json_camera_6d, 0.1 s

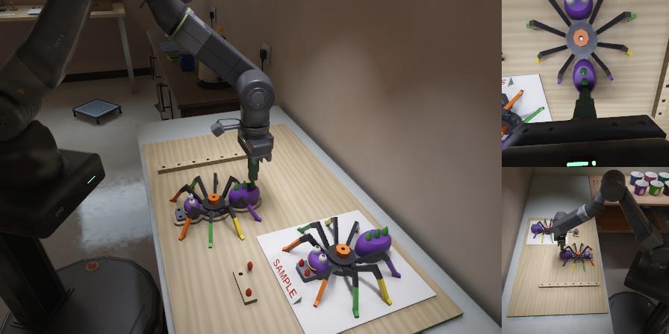R 5 21 833, -2 82 57, -34 -54 77, 0. Base. Camera 1399, 2 -82 -57
{"arm": {"position": [0.005, 0.021, 0.833], "rotation": [-0.939, 0.182, -0.293, -0.344, -0.543, 0.766], "gripper": 0.000}, "base": [0.000, 0.000, 0.000]}

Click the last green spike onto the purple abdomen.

{"arm": {"position": [0.003, 0.034, 0.841], "rotation": [-0.939, 0.176, -0.296, -0.343, -0.545, 0.765], "gripper": 0.000}, "base": [0.000, 0.000, 0.000]}
